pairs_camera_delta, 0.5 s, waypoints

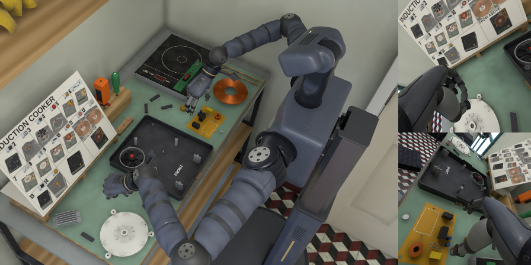R -2 -111 1772, -8 61 79, -69 54 -49, 86, tips 15 -4 124, 23 98 126, 7 97 126, -10 40 66, -22 39 59. L -265 202 1448, -8 61 79, 94 32 -14, 0, tips 17 -39 105, 20 -51 107, 7 -44 67, -10 -41 60, -22 -41 54. Base. Camera 2253, 8 -61 -79

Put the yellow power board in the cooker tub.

R: position x=+6 y=+37 z=+16 rotation rx=+0.5 ry=-6.2 rz=-8.0 grip=+1 thumb thumb_x=+0 thumb_y=+0 thumb_z=+0 index index_x=+0 index_y=+0 index_z=+0 middle middle_x=+0 middle_y=+0 middle_z=+0 ring ring_x=+0 ring_y=-1 ring_z=-1 little little_x=+0 little_y=+0 little_z=+0 | L: position x=-3 y=+40 z=-29 rotation rx=+0.6 ry=-5.6 rz=-8.0 grip=+1 thumb thumb_x=+0 thumb_y=-2 thumb_z=-1 index index_x=+0 index_y=+1 index_z=-1 middle middle_x=+0 middle_y=+0 middle_z=+1 ring ring_x=+0 ring_y=+0 ring_z=+1 little little_x=+0 little_y=+0 little_z=+0 | base forward=+0 left=+0 turn_left=+0.0
